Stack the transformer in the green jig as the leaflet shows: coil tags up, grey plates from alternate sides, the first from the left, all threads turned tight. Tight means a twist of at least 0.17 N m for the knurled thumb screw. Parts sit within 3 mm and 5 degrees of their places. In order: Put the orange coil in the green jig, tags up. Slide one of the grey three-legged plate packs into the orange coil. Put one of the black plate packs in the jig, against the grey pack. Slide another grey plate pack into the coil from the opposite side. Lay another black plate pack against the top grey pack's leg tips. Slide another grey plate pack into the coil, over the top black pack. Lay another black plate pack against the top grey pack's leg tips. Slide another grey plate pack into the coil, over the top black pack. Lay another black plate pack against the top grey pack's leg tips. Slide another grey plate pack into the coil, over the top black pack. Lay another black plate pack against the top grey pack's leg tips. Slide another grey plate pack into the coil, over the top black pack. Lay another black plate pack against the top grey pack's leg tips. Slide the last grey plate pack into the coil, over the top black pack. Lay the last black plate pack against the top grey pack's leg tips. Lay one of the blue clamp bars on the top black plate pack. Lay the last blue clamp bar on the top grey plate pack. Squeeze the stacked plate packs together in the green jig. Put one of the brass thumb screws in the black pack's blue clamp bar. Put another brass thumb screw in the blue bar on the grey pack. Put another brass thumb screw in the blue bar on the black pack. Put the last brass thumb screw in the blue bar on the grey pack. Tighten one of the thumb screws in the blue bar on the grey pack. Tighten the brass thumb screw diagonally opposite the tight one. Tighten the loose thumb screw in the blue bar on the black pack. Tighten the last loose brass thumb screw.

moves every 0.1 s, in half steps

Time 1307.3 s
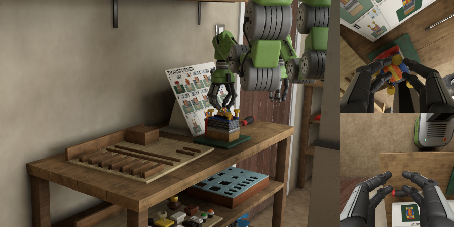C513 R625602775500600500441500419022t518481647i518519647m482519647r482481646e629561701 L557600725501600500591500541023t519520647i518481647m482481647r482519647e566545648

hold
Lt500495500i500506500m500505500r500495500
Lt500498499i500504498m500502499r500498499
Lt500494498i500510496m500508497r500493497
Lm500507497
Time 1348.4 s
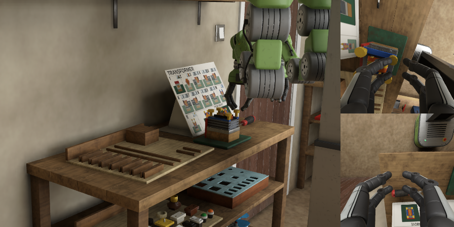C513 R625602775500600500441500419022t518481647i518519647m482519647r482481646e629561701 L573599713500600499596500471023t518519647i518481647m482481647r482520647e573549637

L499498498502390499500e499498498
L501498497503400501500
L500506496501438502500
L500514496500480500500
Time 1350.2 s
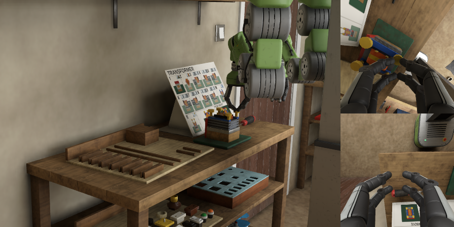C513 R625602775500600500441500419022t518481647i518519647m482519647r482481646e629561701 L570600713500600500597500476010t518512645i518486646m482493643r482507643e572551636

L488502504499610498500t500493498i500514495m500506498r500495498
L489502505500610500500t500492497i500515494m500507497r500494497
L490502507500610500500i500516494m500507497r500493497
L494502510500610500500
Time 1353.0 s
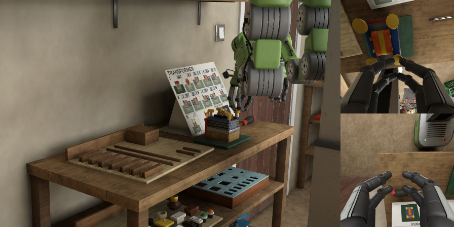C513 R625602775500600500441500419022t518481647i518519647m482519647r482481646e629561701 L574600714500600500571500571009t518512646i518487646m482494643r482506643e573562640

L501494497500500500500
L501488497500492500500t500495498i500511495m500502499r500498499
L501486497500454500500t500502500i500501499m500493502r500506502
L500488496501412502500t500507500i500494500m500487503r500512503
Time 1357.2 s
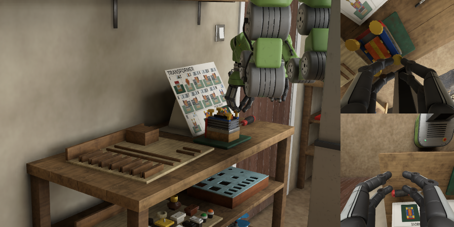C513 R625602775500600500441500419022t518481647i518519647m482519647r482481646e629560701 L573600713500600500594500535011t518513645i518486646m482489645r482511645e573549636

L498500496500526500500t500494498i500509497m500507498r500493498
L491500496500570500500t500496499i500509497m500505498r500495498
L485500497500600500500t500495498i500511496m500505498r500495498
L484500499500608500500t500494498i500512496m500505498r500495498
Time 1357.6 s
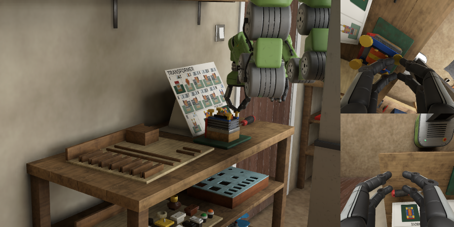C513 R625602775500600500441500419022t518481647i518519647m482519647r482481646e629561701 L570600713500600500598500480010t518512645i518486646m482493643r482507643e572551636

L486500503500608500500t500493498i500513495m500506498r500494498
L488500506500610500500t500492497i500515494m500507497r500493497
L489502510500610500500r500492497
L492502511500610500500
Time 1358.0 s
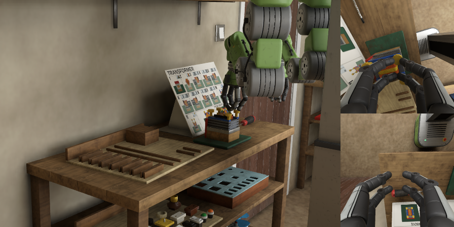C513 R625602775500600500441500419022t518481647i518519647m482519647r482481646e629561701 L567600715500600500550500414009t518511646i518486646m482494643r482506643e571554639

L496502513500610500500
L498502514500608500500
L503500514500608500500
L506500512501610502500
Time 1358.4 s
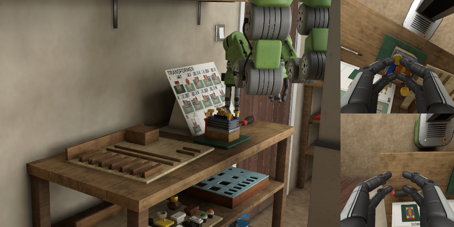C513 R625602775500600500441500419022t518481647i518519647m482519647r482481646e629561701 L567600718501600500470500405009t518512646i518487646m482494643r482506644e570556643

L508500512501610502500
L512500510500610500500
L514500506500610500500
L516500505502608499500e506506508
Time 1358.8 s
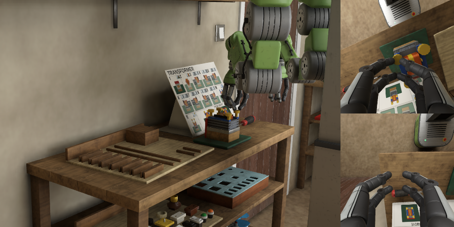C513 R625602775500600500441500419022t518481647i518519647m482519647r482481646e629561701 L570601721500600499409500459009t519512646i518487646m482494643r482506644e571559647

L516500501502608499500e507502505
L517500498500610500500e505502502
L518500495500610500500e506502499
L516500492502610499500e506504495
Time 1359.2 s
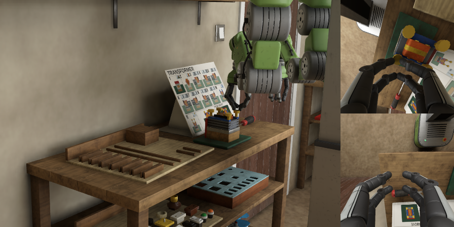C513 R625602775500600500441500419022t518481647i518519647m482519647r482481646e629561701 L573601721500600499408500540009t519512646i518487646m482494643r482506644e573559647

L514500488502608499500e505504493
L513500486500608500500e505504493
L510500484500610500500e503502489
L507500483499610498500
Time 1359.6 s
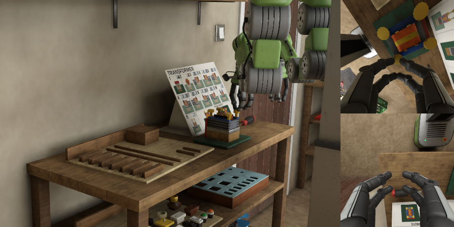C513 R625602775500600500441500419022t518481647i518519647m482519647r482481646e629560701 L575601718500600500468500595009t519512646i518487646m482494643r482506644e574560645

L504500482499610498500
L500500482502610499500
L497500481502608499500
L494500483500610500500
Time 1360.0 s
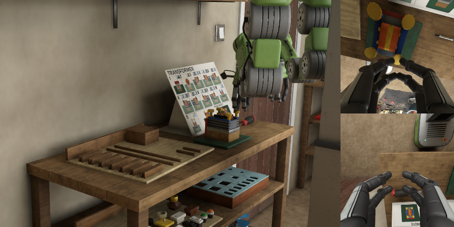C513 R625602775500600500441500419022t518481647i518519647m482519647r482481646e629560701 L575601715500600500549500587009t519511646i518486646m482494643r482506644e574564642

L494500488500584500500
L498500492500540500500
Le499472494
hold
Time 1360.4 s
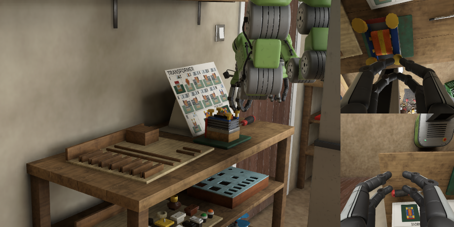C513 R625602775500600500441500419022t518481647i518519647m482519647r482481646e629560701 L574601714499600500571500570009t519511646i518486646m482494643r482506644e573566641

L501500497499500498500
hold
L501500497500500500500
L501496497t500493496i500513494m500506497r500495497
L501490497t500499499i500506497m500498500r500502500
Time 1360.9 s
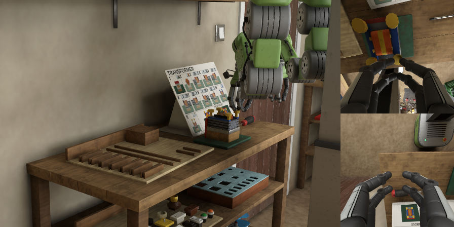C513 R625602775500600500441500419022t518481647i518519647m482519647r482481646e629560701 L574601714500600500571500570009t519512646i518486646m482494643r482506644e573565641

L501488497500474500500t500505501i500497500m500490503r500511503
L501488497500428500500t500508501i500494500m500487503r500513503
L499496494500396500500i500492502
L497498495500386500500
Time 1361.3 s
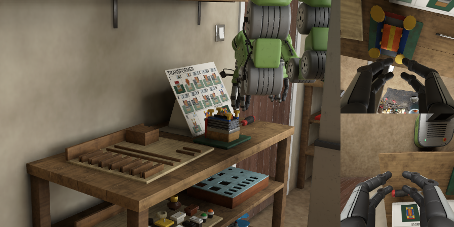C513 R625602775500600500441500419022t518481647i518519647m482519647r482481646e629560701 L574599713500600499532500595020t519519646i518482646m482483646r482517646e573562641

L498500496500386500500
L499498498501386502500
L498498496501386502500
L498498496500386500500
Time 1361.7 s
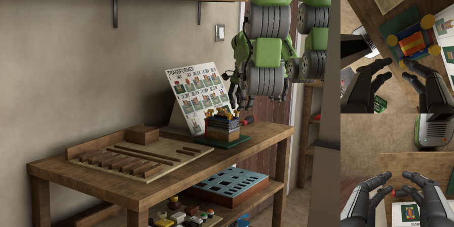C513 R625602775500600500441500419022t518481647i518519647m482519647r482481646e629560701 L574599713500600500457500590023t519520646i518481647m482481646r482519647e573557639

L498500496500386500500
L498498496500386500500
L498498496500386500500
L498498496500388500500
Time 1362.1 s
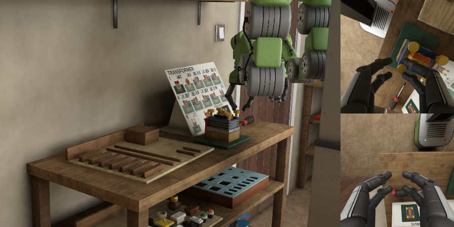C513 R625602775500600500441500419022t518481647i518519647m482519647r482481646e629560701 L573599713500600500401500513023t519520646i518481647m482481646r482519647e573551637

L500498496500388500500
L500498496500386500500e499492498
L498500496500386500500e500502500
L498500496500386500500e498504501
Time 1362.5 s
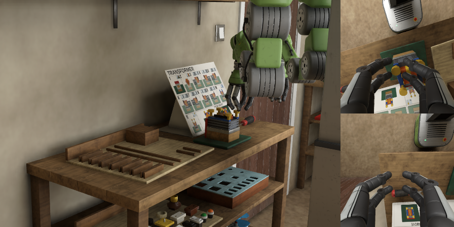C513 R625602775500600500441500419022t518481647i518519647m482519647r482481646e629560701 L573599713500600500426500433023t519520646i518481647m482481646r482519647e573549637

L498498496500386500500e500502500
L500498496500386500500e500500500
L500498496500386500500e500500500
Re501498502 L498500496500386500500e500506500
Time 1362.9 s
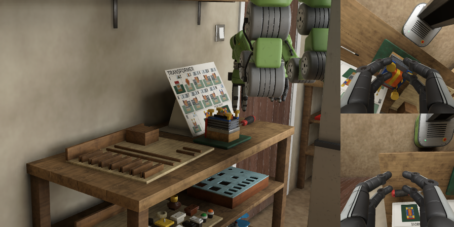C513 R625602775500600500441500419022t518481647i518519647m482519647r482481646e629560701 L573599713500600500493500400023t519520646i518481647m482481646r482519647e573549636

L498500496500386500500e500502500
L498498496500386500500e500498500
L498498496501386502500e500502500
L500498496501386502500e500502500
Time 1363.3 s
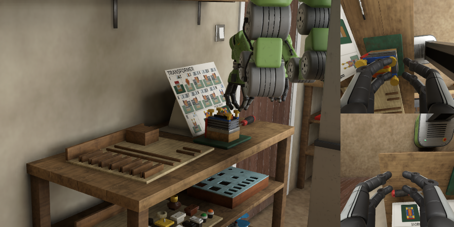C513 R625602775500600500441500419022t518481647i518519647m482519647r482481646e629560701 L572599713500600500579500439023t519520646i518481647m482481646r482519647e572549636

L500498496500384500500e500498500
L500500496500386500500
Re501498502 L501504497500412500500e501500502
L501510497500458500500
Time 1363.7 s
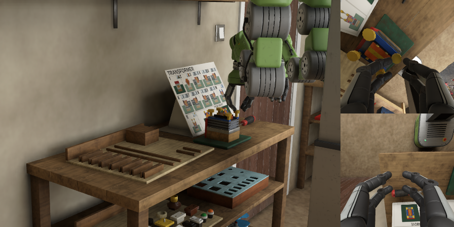C513 R625602775500600500441500419022t518481647i518519647m482519647r482481646e629560701 L572600712500600500599500514023t519520646i518481647m482481646r482519647e572549636

L501510497
hold
hold
hold
Lt500496500i500505500m500504500r500495500
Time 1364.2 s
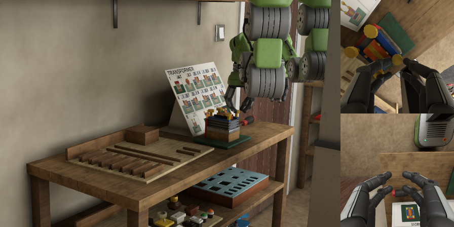C513 R625602775500600500441500419022t518481647i518519647m482519647r482481646e629560701 L572601712500600500598500519023t519520646i518481647m482481646r482519647e572550636

hold
Lt500496500i500501500m500505500r500495500
Lt500495500m500505500r500496500
L501500497t500498499i500506498m500503499r500497499
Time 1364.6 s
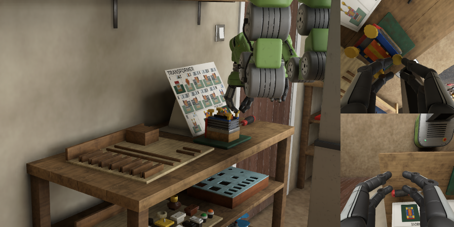C513 R625602775500600500441500419022t518481647i518519647m482519647r482481646e629560701 L572601712500600500598500519018t519515647i518482647m482486646r482514647e572550636

Lt500496498i500512496m500506497r500493497
L496500497500524500500
L489500497500568500500t500495498i500511497m500505498r500494498
L486502498500598500500t500495499i500510497m500505499r500495499
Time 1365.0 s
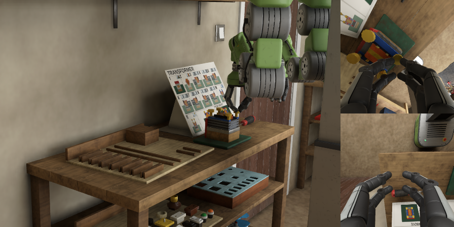C513 R625602775500600500441500419022t518481647i518519647m482519647r482481646e629560701 L571601712500600500600500496010t519512645i518487646m482491644r482507644e572551636

L487502502500606500500i500511496m500505498r500495498
L489502505500606500500t500494498i500512496m500505498r500495498
L488502508499608498500t500493497i500514494m500506497r500494497
L491502509499608498500i500515494m500507497r500493497
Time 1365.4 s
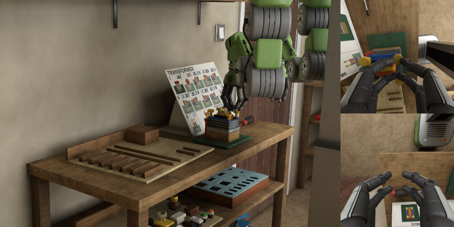C513 R625602775500600500441500419022t518481647i518519647m482519647r482481646e629560701 L568601714500600500566500425009t519512645i518487646m482493643r482506644e571554638

L495502512500608500500t500492496i500516493m500508496r500492496
L497502513500608500500
L499502512500608500500
L504502512500608500500
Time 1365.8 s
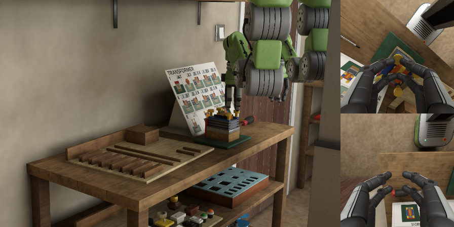C513 R625602775500600500441500419022t518481647i518519647m482519647r482481646e629560701 L567601718500600500490500400009t519512645i518487646m482493643r482505643e570557642

L505502511500608500500
L509502509500608500500
L511500508501606502500
L512500505501606502500
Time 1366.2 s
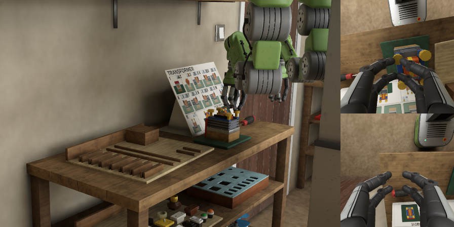C513 R625602775500600500441500419022t518481647i518519647m482519647r482481646e629560701 L569601721500600500421500439009t519512645i518487646m482493643r482505643e571559646

L513500503500606500500e505502506
L513500500500608500500e505496502
L514500497500608500500e506500499
L515500494500606500500e505502497
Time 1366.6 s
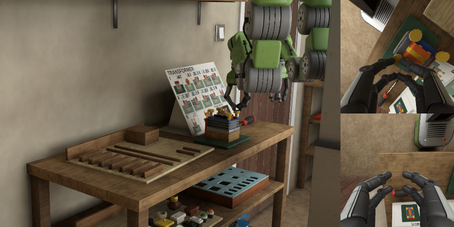C513 R625602775500600500441500419022t518481647i518519647m482519647r482481646e629560701 L572601721500600500401500516009t519512645i518487646m482493643r482505643e572559647

L513500491501606502500e506502495
L512500489501606502500e505504493
L509500486500608500500e505504493
L506500486500608500500e503504489
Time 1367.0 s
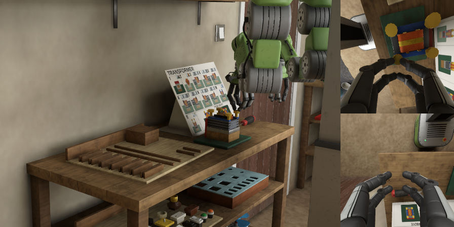C513 R625602775500600500441500419022t518481647i518519647m482519647r482481646e629559701 L575601719500600499443500582009t519512645i518487646m482493643r482505643e574560645

L505500484502608499500e503504487
Re499510503 L503500483502608499500e502500486
L498500483502606499500e501500484
L496500484500606500500e499508489
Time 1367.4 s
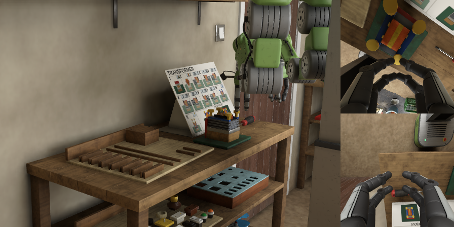C513 R625602775500600500441500419022t518481647i518519647m482519647r482481646e629561701 L576601716500600500521500598009t519512645i518487646m482493643r482505643e574560642

L494500485500608500500e496514488
L494500488502582499500e496514493
L497500495502540499500e498508496
hold
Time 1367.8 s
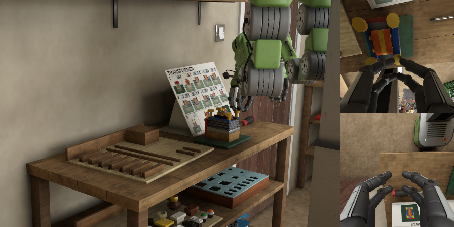C513 R625602775500600500441500419022t518481647i518519647m482519647r482481646e629561701 L574601713500600500571500570009t519512645i518487646m482493643r482505643e573562640

hold
hold
L501492497t500493497i500514494m500506498r500494497
L499486498499492498500t500499499i500506497m500499500r500502500
L499486498500454500500t500505501i500497500m500490503r500511503
